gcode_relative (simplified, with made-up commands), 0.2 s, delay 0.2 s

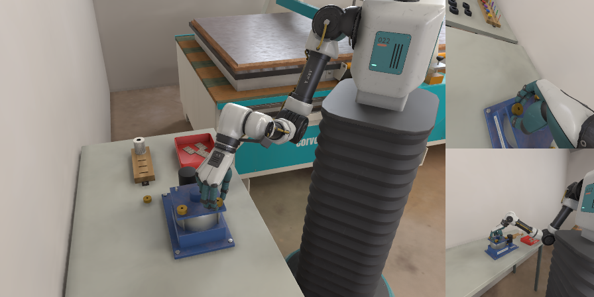R 509 -283 142, 0 0 -100, 100 -5 0, 29, tips 15 24 124, 24 68 125, 6 68 125, -10 40 63, -22 40 55. Base. Camera 1114 103 754, -72 -44 -53, -52 86 -1

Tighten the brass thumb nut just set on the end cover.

G91 G1 X0.3 Y0.1 Z-0.7 A0.0 B-0.2 C23.6 S25.8
M100 (thumb) -0.1 3.3 0.0
M100 (index) 0.1 -3.6 0.0
M100 (middle) -0.5 -1.9 0.0
M100 (ring) 0.0 0.0 1.2
M100 (little) 0.2 -0.2 1.1
